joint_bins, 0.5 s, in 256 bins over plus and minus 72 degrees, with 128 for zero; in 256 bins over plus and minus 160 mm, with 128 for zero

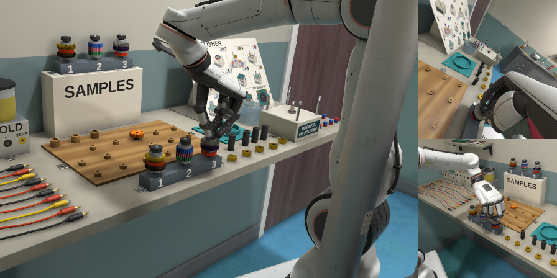R joints -22 -2 111 -67 99 83, 501 26 95, 2 -1 -100, 13 -99 1, 10, tips 8 52 174, 35 83 177, 7 83 176, -15 60 79, -31 59 72. Torso joints 394. Base. Camera -360 558 463, 80 -49 -36, -49 -87 10

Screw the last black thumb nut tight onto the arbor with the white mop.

128 127 124 126 133 123 55 130 114 130 128 139 129 128 139 129 128 127 131 128 127 131 128 128 128 128
